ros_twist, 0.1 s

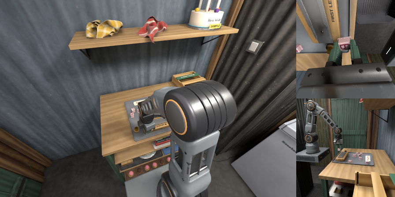R 371 17 938, 1 0 -100, -99 -13 -1, 23. Base. Camera 18 138 1523, 69 -25 -67, -34 -94 0

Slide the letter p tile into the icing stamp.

twist: {linear: {x: -0.001, y: -0.014, z: -0.001}, angular: {x: 0.01, y: 0.01, z: -0.41}}
gripper: {position: 0.011}
cmd_vel: {linear: {x: 0.000, y: 0.000}, angular: {z: 0.00}}
